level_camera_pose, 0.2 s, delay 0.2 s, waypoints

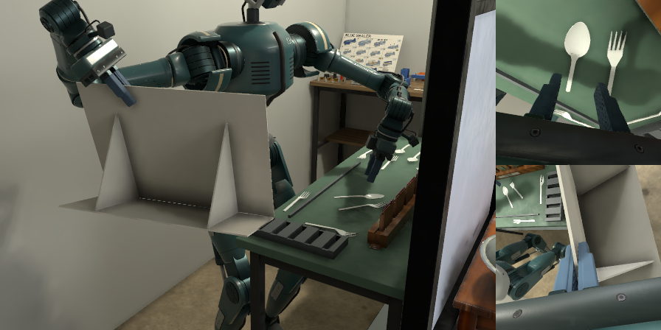R -247 231 1037, 58 81 3, -31 26 -91, 3. L 353 542 1381, -31 95 3, -9 0 -100, 42. Base. Camera 623, 0 34 94, 100 1 0
R438558509558581503469526409003 L588636595469595503491500400042 B500500500

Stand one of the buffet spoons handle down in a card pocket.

R438558509559581504469527409000 L588641597463593503495501400032
